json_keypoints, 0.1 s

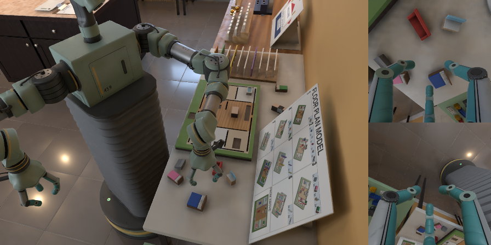R 278 -432 209, 0 1 -100, -51 86 0, 43, tips 0 -29 147, 26 15 147, -26 15 147. L 545 14 80, 0 1 -100, 92 39 0, 69, tips 0 43 147, 37 -21 147, -37 -22 147. Base. Camera 941 -397 928, -54 47 -70, 71 70 -8
{"right": {"points": [277.9, -432.5, 329.4, 294.3, -459.2, 209.3, 262.0, -404.5, 209.5], "thumb": [0.0, -29.5, 147.1], "index": [25.8, 15.0, 146.6], "middle": [-25.8, 14.9, 146.6]}, "left": {"points": [544.8, 13.2, 199.7, 586.1, 31.5, 79.8, 503.9, -3.8, 79.5], "thumb": [0.0, 42.8, 146.6], "index": [36.6, -21.3, 146.5], "middle": [-37.2, -21.7, 147.0]}, "base": [0.0, 0.0, 0.000]}

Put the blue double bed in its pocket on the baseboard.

{"right": {"points": [277.9, -432.3, 329.4, 294.5, -459.2, 209.3, 262.0, -404.1, 209.5], "thumb": [0.0, -29.8, 147.1], "index": [26.2, 15.0, 146.7], "middle": [-26.2, 15.0, 146.7]}, "left": {"points": [564.3, -44.6, 191.2, 606.5, -27.4, 71.5, 523.9, -61.8, 70.9], "thumb": [0.0, 42.8, 147.0], "index": [36.8, -21.5, 146.5], "middle": [-37.9, -21.3, 146.3]}}
